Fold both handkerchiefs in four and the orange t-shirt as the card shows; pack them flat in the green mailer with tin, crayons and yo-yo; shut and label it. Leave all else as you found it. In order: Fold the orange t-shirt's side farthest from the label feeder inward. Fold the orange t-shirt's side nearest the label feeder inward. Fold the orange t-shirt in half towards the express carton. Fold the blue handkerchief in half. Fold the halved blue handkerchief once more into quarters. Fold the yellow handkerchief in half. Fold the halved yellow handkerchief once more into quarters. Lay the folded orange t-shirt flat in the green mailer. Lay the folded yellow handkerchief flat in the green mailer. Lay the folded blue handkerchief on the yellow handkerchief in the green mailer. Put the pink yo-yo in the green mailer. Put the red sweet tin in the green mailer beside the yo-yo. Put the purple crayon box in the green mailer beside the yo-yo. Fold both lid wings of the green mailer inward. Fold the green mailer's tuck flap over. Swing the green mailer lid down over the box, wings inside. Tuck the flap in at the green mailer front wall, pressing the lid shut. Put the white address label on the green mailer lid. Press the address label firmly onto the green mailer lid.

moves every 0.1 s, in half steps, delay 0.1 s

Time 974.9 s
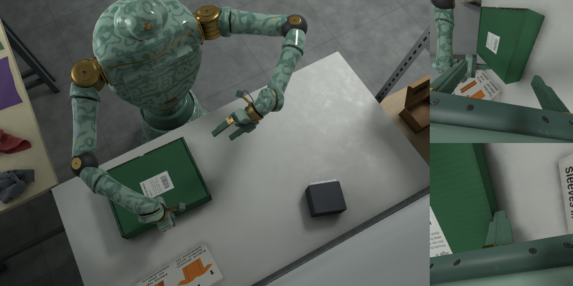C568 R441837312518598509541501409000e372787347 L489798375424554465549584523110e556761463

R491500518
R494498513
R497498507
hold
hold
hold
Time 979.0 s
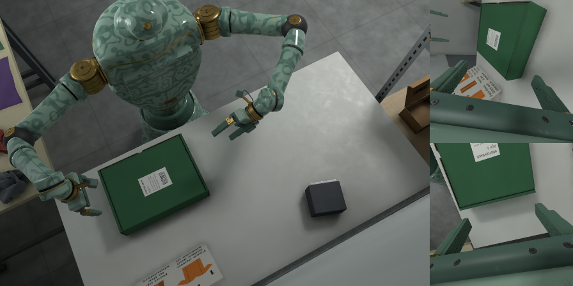C568 R382792320518598509541501409110e325765362 L489798375424554465549584523110e556761463

done
